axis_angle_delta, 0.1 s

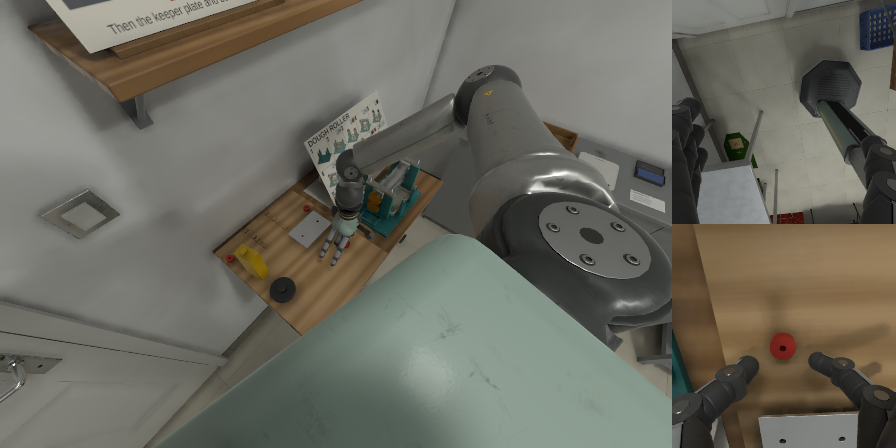R 423 -312 59, -1 0 -100, -29 96 0, 41, tips 0 -30 145, 23 103 129, 0 28 147, -23 103 129. L 293 469 577, 0 -2 -100, 0 -100 2, 126, tips 0 76 145, 23 -74 147, 0 -74 147, -23 -74 147. Base. Head -36 56. Camera 111 -42 766, 45 -33 -83, -59 -81 0

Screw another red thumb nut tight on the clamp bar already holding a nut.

right position: 0.2 0.0 -0.1; rotation: -0.26 0.12 -0.96 0.1; thumb: 0.0 0.0 -0.1; index: 0.0 0.0 0.0; middle: 0.0 0.0 -0.1; ring: 0.0 0.0 0.0
left position: 0.0 0.0 0.0
base: 0.0 0.0 0.0
head: 0.2 0.0
